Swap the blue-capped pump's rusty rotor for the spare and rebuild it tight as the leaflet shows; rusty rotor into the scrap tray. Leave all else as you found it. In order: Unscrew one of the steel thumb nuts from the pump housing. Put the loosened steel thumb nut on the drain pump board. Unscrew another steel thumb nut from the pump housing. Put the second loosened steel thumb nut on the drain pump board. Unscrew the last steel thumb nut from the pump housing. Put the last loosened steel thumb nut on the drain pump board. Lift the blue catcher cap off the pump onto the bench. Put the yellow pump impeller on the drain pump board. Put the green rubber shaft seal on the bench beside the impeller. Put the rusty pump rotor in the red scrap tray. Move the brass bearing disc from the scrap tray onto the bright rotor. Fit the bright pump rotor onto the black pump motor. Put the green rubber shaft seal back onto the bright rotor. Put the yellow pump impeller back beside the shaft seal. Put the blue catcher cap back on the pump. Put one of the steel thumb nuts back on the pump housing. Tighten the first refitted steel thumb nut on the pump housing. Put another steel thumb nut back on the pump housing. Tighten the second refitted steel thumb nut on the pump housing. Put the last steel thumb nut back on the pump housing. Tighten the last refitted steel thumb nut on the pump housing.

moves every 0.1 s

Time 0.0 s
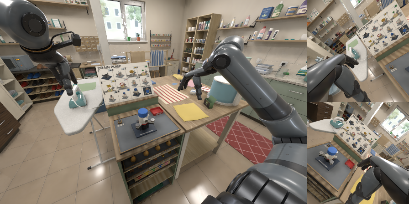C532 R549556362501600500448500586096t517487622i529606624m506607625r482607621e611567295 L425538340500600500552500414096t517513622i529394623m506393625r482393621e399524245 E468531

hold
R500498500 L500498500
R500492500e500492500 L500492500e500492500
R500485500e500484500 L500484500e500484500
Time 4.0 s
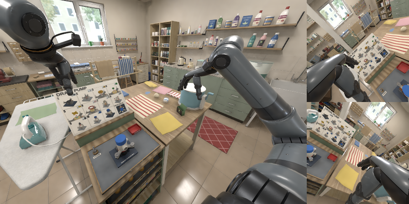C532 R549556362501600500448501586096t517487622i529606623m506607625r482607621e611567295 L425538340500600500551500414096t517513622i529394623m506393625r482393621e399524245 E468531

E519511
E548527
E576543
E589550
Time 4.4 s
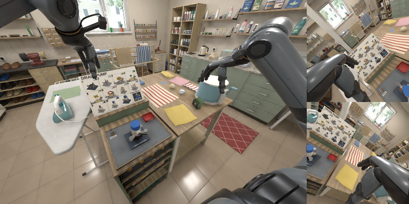C539 R576553350501600500467501595096t517487622i529606623m506607625r482607621e623564272 L451535355500600500532500405096t517513622i529394623m506393625r482393621e405521268 E481538

E579544
E551528
hold
hold
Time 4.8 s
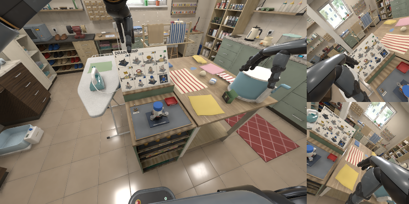C546 R602551332501600499489501599096t517487622i529606623m506607625r482607621e630561245 L481532365500600500511500401096t517513622i529394623m506393625r482393621e417518290 E493545

hold
R499500500 L499500500
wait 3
Lr500502501
Lr502525501
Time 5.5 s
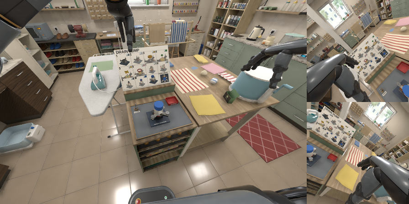C546 R602551332501600500490501599096t517487622i529606623m506607625r482607621e630561245 L481532365500600500510500401096t517513622i529394623m506393625r482394622e417518290 E494546

Lr505555485
Lr505560459
Lr503541447
hold
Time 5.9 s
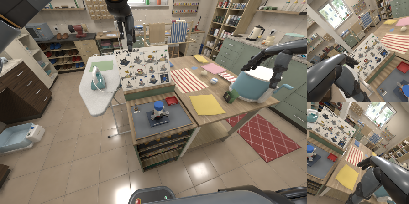C546 R602551332501600500490501599096t517487622i529606623m506607625r482607621e630561245 L481532365500600500510500401096t517513622i529394623m506393625r487459577e417518290 E494546

hold
Lr500500494
hold
Rr500498500
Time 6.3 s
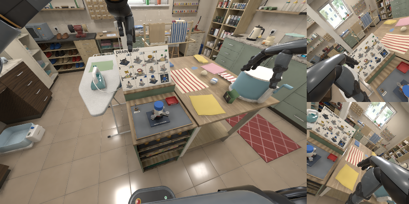C546 R602551332501600500490501599096t517487622i529606623m506607625r482607621e630561245 L481532365500600500510500401096t517513622i529394623m506393625r487460567e417518290 E494546

Rr502475501
Rr505445485
Rr505440460
Rr503459446
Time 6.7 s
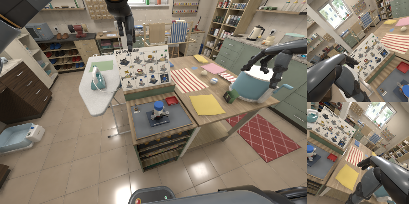C546 R602551332501600500490501599096t517487622i529606623m506607625r487546596e630561245 L481532365500600500510500401096t517513622i529394623m506393625r487460567e417518290 E494546

Rr501485463
hold
Rr500500495
Rr500501496 L501500500
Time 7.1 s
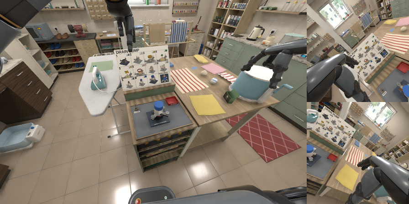C546 R602551332501600500490501599096t517487622i529606623m506607625r487540569e630561245 L481532365500600500510500401096t517513622i529394623m506393625r487460567e417518290 E494546

L502501499500500499500
R501500500r500500499 L505503499499501497500
L510506498498502494500
L515509497497502491500e499505502
